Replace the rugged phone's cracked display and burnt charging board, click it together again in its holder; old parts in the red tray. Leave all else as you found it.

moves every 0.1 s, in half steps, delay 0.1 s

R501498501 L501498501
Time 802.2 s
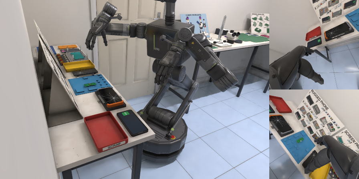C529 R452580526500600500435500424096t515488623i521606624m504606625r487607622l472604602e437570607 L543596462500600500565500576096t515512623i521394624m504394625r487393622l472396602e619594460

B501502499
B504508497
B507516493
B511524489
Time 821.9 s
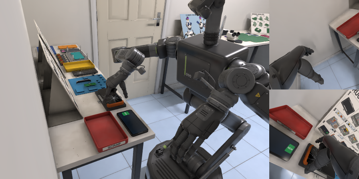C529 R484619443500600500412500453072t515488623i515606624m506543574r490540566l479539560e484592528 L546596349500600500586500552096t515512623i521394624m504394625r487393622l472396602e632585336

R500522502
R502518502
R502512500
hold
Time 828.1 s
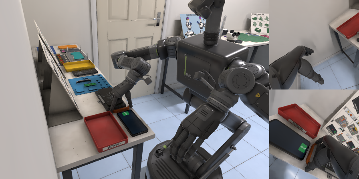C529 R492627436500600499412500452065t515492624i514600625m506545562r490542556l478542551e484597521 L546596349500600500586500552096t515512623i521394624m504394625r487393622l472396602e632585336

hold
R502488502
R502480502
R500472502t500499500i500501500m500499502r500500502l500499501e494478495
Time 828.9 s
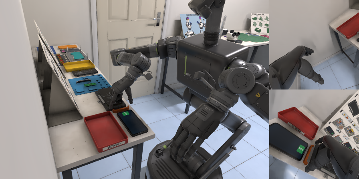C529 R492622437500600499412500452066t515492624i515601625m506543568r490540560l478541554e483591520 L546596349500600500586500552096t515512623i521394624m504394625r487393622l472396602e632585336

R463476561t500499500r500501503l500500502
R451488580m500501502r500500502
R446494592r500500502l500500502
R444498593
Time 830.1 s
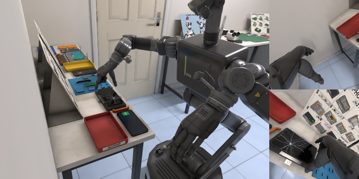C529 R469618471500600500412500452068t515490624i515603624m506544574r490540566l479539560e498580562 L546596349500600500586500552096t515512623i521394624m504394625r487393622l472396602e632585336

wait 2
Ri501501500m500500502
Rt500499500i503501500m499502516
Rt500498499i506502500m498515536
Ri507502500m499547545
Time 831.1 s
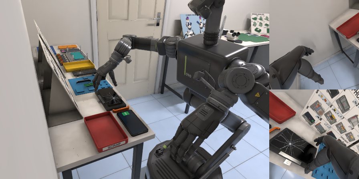C529 R469618471500600500412500452096t515488623i523606624m506600626r490540566l479539560e497580562 L546596349500600500586500552096t515512623i521394624m504394625r487393622l472396602e632585336

Rt500501500i500499500m500500499
R502504502t500506501i500495501m500494500
R502514502i500494501
R502520500t500509502i500495501m500497501
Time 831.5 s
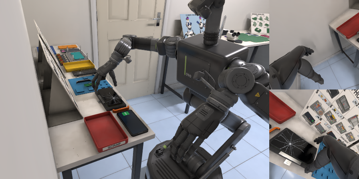C529 R469618471500600500412500452096t515489623i523605625m506604625r490540566l479539560e498580562 L546596349500600500586500552096t515512623i521394624m504394625r487393622l472396602e632585336

R502520500t500501500i500498500m500499500
R502516500t500499500
R502514502
hold
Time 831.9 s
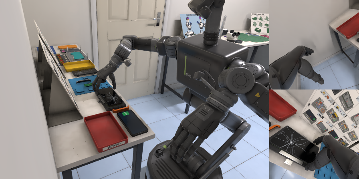C529 R469622471500600500412500452088t515496625i523599625m506600625r490540566l479539560e498582562 L546596349500600500586500552096t515512623i521394624m504394625r487393622l472396602e632585336

hold
R502498500
Rt500504500i500496500m500496500
Rt500509500i500490500m500490500
Rt500511500i500488500m500487500
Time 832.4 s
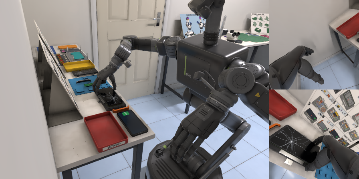C529 R469624471500600500412500452088t515495625i523597625m506598625r490540566l479539560e498582562 L546596349500600500586500552096t515512623i521394624m504394625r487393622l472396602e632585336

Rt500511500i500499500m500494500
Rt500510501i500495501m500496500r500500499l500500499
Rt501527500i499487501m500488499r500500497l500500498
Rt502542495i499477500m500479497l501500497
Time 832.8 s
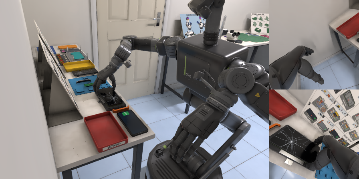C529 R469624471500600500412500452076t515501624i523593625m506592625r490540566l479539559e498582562 L546596349500600500586500552096t515512623i521394624m504394625r487393622l472396602e632585336

Rt503543494i499477499m500478497r500500497
Rt503544492i499476498m500477496r500500497l501500497
R502494500r500500497
R502492500r500500497l500500498
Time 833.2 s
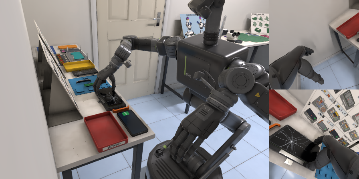C529 R469624471500600500412500452073t515503625i524591625m507591625r490540561l479539555e498582562 L546596349500600500586500552096t515512623i521394624m504394625r487393622l472396602e632585336

R502488500r500500497l500500498
R502486500
R502482500i498476499r499501498l500501498
R502478500
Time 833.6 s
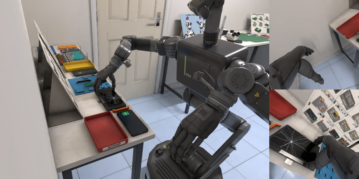C529 R469623471500600500412501452073t516503625i524591625m507591625r491540558l479539553e498582562 L546596349500600500586500552096t515512623i521394624m504394625r487393622l472396602e632585336

R504476498
R504480498r500501499l500501499
R502476498
R500474500
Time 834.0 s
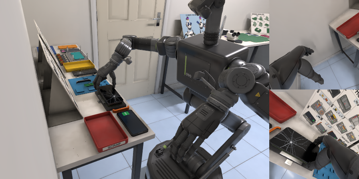C529 R469619471500600500412500452073t515503625i524591625m507591625r490541557l478541551e497581561 L546596349500600500586500552096t515512623i521394624m504394625r487393622l472396602e632585336

Rm499478497r500502499l500501500
R502492502
hold
hold
R501492488
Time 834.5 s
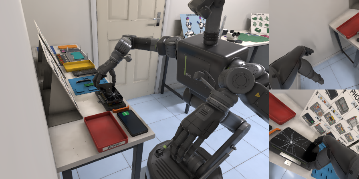C529 R469616471500600500412500452073t515503625i524591625m506591625r490543556l478542551e497580561 L546596349500600500586500552096t515512623i521394624m504394625r487393622l472396602e632585336

R503486470
R503486440498500500500
R503492418
R505496398496500498500
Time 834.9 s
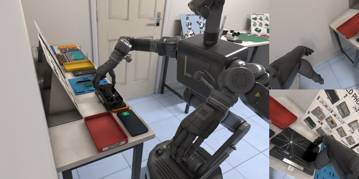C529 R469614463500600500412500452073t515503625i524591625m506591625r490543556l478542551e493582555 L546596349500600500586500552096t515512623i521394624m504394625r487393622l472396602e632585336

R506496386
R506496382496500500500
R506496382496500500500
R504498382
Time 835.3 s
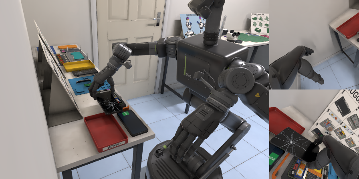C529 R470614440501600498412500452073t515503625i524591625m506591625r490543556l478542551e484586533 L546596349500600500586500552096t515512623i521394624m504394625r487393622l472396602e632585336

R504498384496500500500
R505496394
R504496408496500500500
R502496434
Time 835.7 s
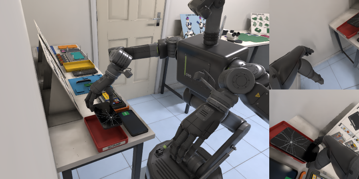C529 R471614420502600496412500452073t515503625i524591625m506591625r490543556l478542551e481587510 L546596349500600500586500552096t515512623i521394624m504394625r487393622l472396602e632585336

R502500458
R502500482
R503500494
R500500502
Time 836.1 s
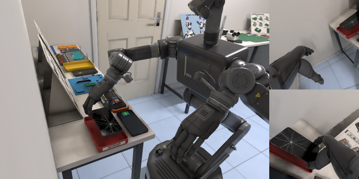C529 R472615410503600496412500452073t515503625i524591625m506591625r490543556l478542551e482586500 L546596349500600500586500552096t515512623i521394624m504394625r487393622l472396602e632585336

R500500502498500500500
hold
hold
hold
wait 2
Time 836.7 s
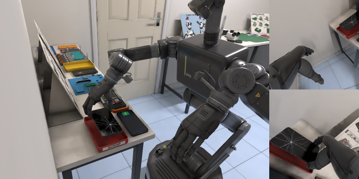C529 R471615409503600495412500452073t515503625i524591625m506591625r490543556l478542551e482586500 L546596349500600500586500552096t515512623i521394624m504394625r487393622l472396602e632585336

R501498506
hold
hold
R500496502
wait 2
R502514500504500502500
